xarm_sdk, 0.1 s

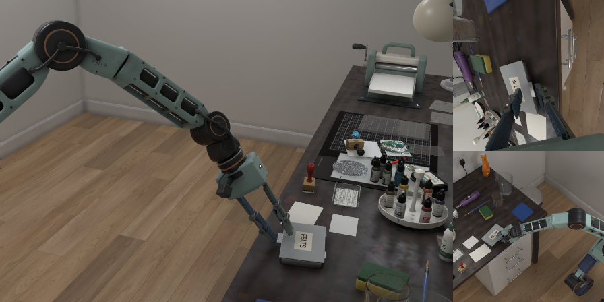R 441 -588 44, 9 -57 -81, -12 80 -58, 34. Camera -649 -816 721, 87 29 -40, 33 -94 4
arm.set_servo_cartesian([440.8, -588.1, 44.0, -144.5, 0.0, -171.3])
arm.set_gripper_position(212)

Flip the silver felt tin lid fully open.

arm.set_servo_cartesian([441.5, -592.2, 36.8, -144.4, 0.0, -171.2])
